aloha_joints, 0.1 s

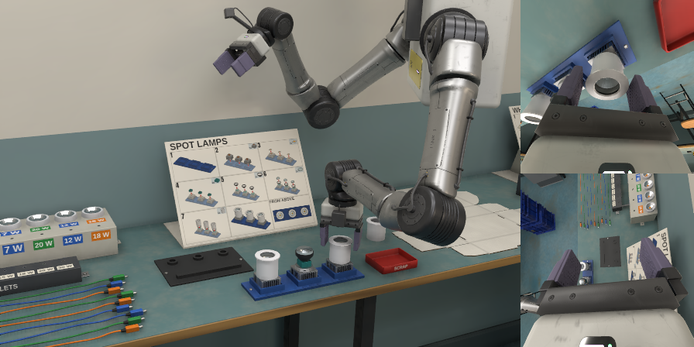R joints 45 4 -31 114 28 -94 19, 555 8 493, 63 50 -60, 56 -82 -10, 94. L joints 7 37 -58 121 25 -92 -41, 256 152 91, -1 0 -100, -97 23 1, 70. Torso joints 534. Base. Camera 323 1626 746, 9 -95 -31, -100 -10 1
[0.128, 0.641, -1.011, 2.113, 0.442, -1.611, -0.707, 0.75, 0.777, 0.066, -0.536, 1.991, 0.482, -1.633, 0.327, 1.00, 0.534, 0.000, 0.000, 0.000]

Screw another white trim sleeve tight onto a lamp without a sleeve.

[0.009, 0.570, -0.864, 2.116, 0.361, -1.662, -0.339, 0.75, 0.778, 0.066, -0.536, 1.992, 0.482, -1.636, 0.328, 1.00, 0.533, 0.000, 0.000, 0.000]
